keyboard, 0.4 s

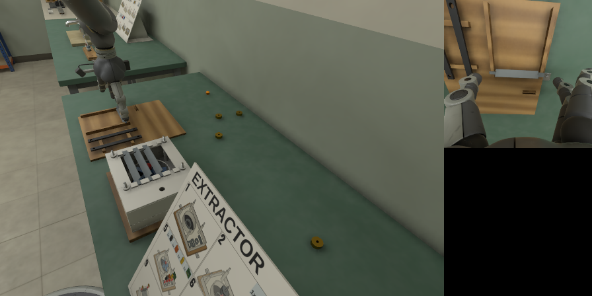R -361 452 802, -1 100 1, -53 -1 85, 151, tips 0 -88 176, 30 122 159, 0 86 178, -30 125 157. Base. Camera 511, 3 63 78, 100 -5 0

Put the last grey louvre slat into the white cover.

> f2 x1
